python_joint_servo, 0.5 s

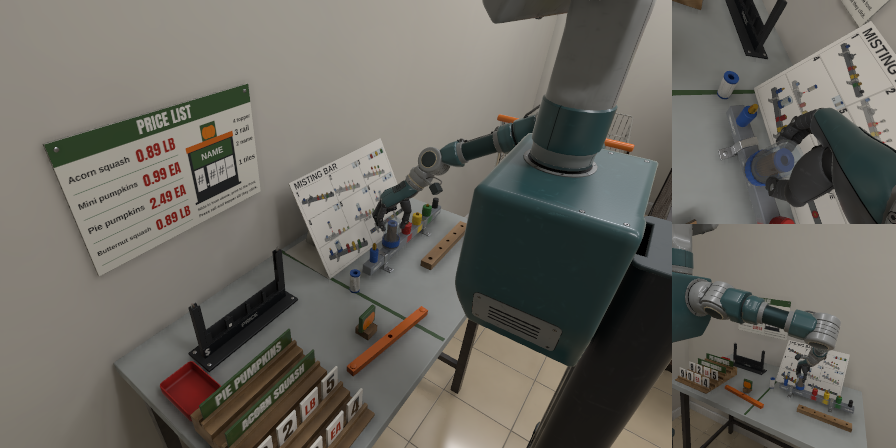R joints 48 79 -79 88 117 -32 -56, 470 -394 126, 0 -1 -100, 76 65 -1, 41, tips 15 18 124, 24 74 125, 6 74 126, -10 42 56, -22 42 51. Torso joints 888. Base. Camera -9 523 833, 49 -66 -57, -80 -60 0
arm.servo_j([0.843, 1.385, -1.375, 1.538, 2.043, -0.559, -0.973])
arm.gripper.move(0.041)
arm.move_thumb(0.015, 0.018, 0.124)
arm.move_index(0.024, 0.074, 0.125)
arm.move_middle(0.006, 0.074, 0.126)
arm.move_ring(-0.010, 0.042, 0.056)
arm.move_little(-0.022, 0.042, 0.051)
torso.move(0.888)
base.move(0.000, 0.000, 0.000)

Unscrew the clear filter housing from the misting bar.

arm.servo_j([0.965, 1.125, -1.330, 1.113, 2.123, -1.325, -1.884])
arm.gripper.move(0.026)
arm.move_thumb(0.016, 0.041, 0.119)
arm.move_index(0.023, 0.063, 0.122)
arm.move_middle(0.006, 0.062, 0.121)
arm.move_ring(-0.011, 0.042, 0.056)
arm.move_little(-0.021, 0.041, 0.051)
torso.move(0.887)
